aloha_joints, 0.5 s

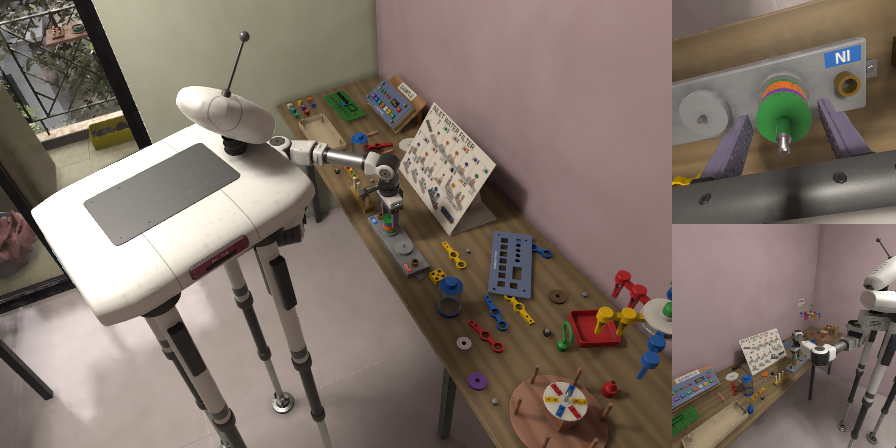R joints -62 88 94 123 95 88 137, 648 5 92, 1 0 -100, 31 95 1, 64. Torso joints 668. Base. Camera -228 -920 1334, 41 58 -70, 76 -65 -10
[-1.081, 1.531, 1.644, 2.142, 1.655, 1.530, 2.390, 0.58, 0.668, 0.000, 0.000, 0.000]

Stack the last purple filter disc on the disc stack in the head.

[-1.078, 1.605, 1.524, 2.144, 1.529, 1.591, 2.386, 0.58, 0.669, 0.000, 0.000, 0.000]
